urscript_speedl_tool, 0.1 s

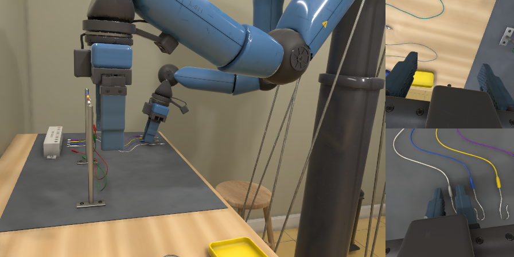R -134 293 1071, -27 96 -10, -34 0 94, 20. L -115 120 459, 0 100 0, -33 0 94, 94. Base. Camera 319, 1 23 97, 100 -6 0

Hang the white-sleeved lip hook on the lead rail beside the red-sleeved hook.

speedl(in_tool([-0.002, -0.002, 0.032, 0.00, 0.00, 0.00]), a=5) # right
rq_move(200) # right
speedl(in_tool([0.000, 0.000, 0.000, 0.00, 0.00, 0.00]), a=5) # left
rq_move(0) # left
set_base([0.000, 0.000, 0.00])
